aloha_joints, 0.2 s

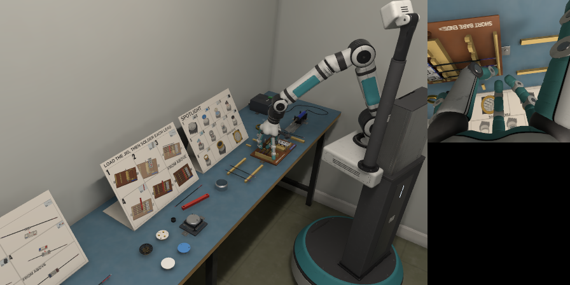R joints -47 15 119 -3 34 2, 404 360 82, 16 13 -98, 66 72 20, 19, tips 0 -16 146, 116 -38 125, 12 16 148, -10 14 148, -109 -35 131. Torso joints 587. Base. Camera -687 1547 1105, 66 -52 -53, -61 -79 1
[-0.821, 0.263, 2.081, -0.051, 0.595, 0.036, 0.12, 0.000, -0.016, 0.146, 0.116, -0.038, 0.125, 0.012, 0.016, 0.148, -0.010, 0.014, 0.148, -0.109, -0.035, 0.131, 0.587, 0.000, 0.000, 0.000]

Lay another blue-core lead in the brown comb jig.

[-0.863, 0.327, 1.973, 0.014, 0.662, -0.223, 0.12, 0.000, -0.016, 0.146, 0.116, -0.038, 0.125, 0.011, 0.015, 0.148, -0.010, 0.014, 0.148, -0.111, -0.036, 0.130, 0.587, 0.000, 0.000, 0.000]
